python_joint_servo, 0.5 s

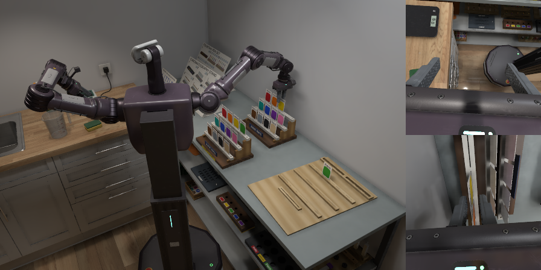R joints -37 133 -21 62 -38 61 76, 415 -671 208, -3 6 -100, -39 92 7, 20. L joints 43 131 -35 117 -54 66 50, 334 379 360, 22 -60 -77, -94 -35 0, 110. Torso joints 778. Base. Camera -1267 -130 1162, 82 -4 -57, -8 -100 -5
right.servo_j([-0.654, 2.320, -0.375, 1.082, -0.660, 1.068, 1.324])
right.gripper.move(0.020)
left.servo_j([0.744, 2.283, -0.616, 2.050, -0.939, 1.147, 0.865])
left.gripper.move(0.110)
torso.move(0.778)
base.move(0.000, 0.000, 0.000)

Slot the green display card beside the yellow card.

right.servo_j([-0.455, 2.344, -0.548, 1.175, -0.688, 1.077, 1.250])
left.servo_j([0.747, 2.285, -0.617, 2.053, -0.939, 1.147, 0.866])
